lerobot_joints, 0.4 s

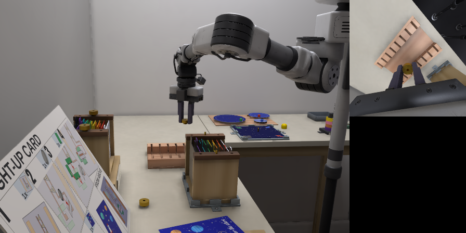R joints -50 109 95 121 77 76 -141, 649 -78 148, 1 0 -100, -95 30 -1, 25. Torso joints 655. Base. Camera 455 1110 454, 19 -95 -24, -98 -19 1
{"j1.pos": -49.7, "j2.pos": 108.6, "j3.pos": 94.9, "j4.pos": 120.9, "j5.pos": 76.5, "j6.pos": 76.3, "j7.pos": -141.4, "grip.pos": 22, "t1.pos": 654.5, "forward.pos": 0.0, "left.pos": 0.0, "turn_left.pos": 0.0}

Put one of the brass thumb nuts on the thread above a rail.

{"j1.pos": -67.3, "j2.pos": 109.9, "j3.pos": 86.6, "j4.pos": 129.0, "j5.pos": 72.1, "j6.pos": 80.4, "j7.pos": -142.6, "grip.pos": 0, "t1.pos": 655.0, "forward.pos": -0.1, "left.pos": 0.0, "turn_left.pos": 0.0}
